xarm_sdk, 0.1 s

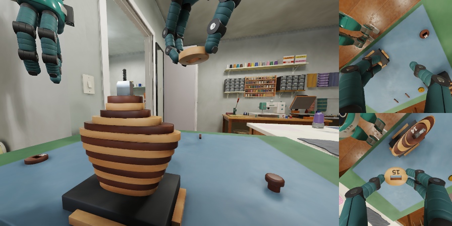R 387 -40 1121, 0 1 -100, 78 63 1, 44, tips 0 -31 145, 12 30 146, -12 30 146. L 422 233 1095, 0 0 -100, 82 57 -1, 62, tips 0 40 145, 12 -39 146, -12 -39 147. Base. Head 0 5. Camera 195 0 1034, 100 0 -9, 0 -100 0
right.set_servo_cartesian([387.0, -39.8, 1120.6, 179.6, -0.1, 128.9])
right.set_gripper_position(296)
right.move_thumb(0.0, -31.1, 145.2)
right.move_index(11.5, 29.8, 146.2)
right.move_middle(-11.5, 30.0, 146.3)
left.set_servo_cartesian([422.3, 233.1, 1095.4, -179.7, 0.0, 124.9])
left.set_gripper_position(417)
left.move_thumb(0.0, 40.1, 145.5)
left.move_index(11.5, -39.0, 146.5)
left.move_middle(-11.5, -38.8, 146.6)
base.move(0.0, 0.0, 0.0)
head.move(0.0, 5.0)

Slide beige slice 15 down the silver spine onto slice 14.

right.set_servo_cartesian([383.2, 24.7, 1134.7, 179.2, -0.5, 150.7])
right.set_gripper_position(197)
right.move_thumb(0.0, -18.3, 142.3)
right.move_index(11.5, 20.2, 144.4)
right.move_middle(-11.5, 18.9, 143.7)
left.set_servo_cartesian([422.2, 233.4, 1095.0, -179.6, 0.0, 124.9])
left.set_gripper_position(421)
left.move_thumb(0.0, 39.7, 145.5)
left.move_index(11.5, -39.3, 146.5)
left.move_middle(-11.5, -39.1, 146.6)
base.move(0.0, 0.1, 0.0)
head.move(0.0, 5.2)
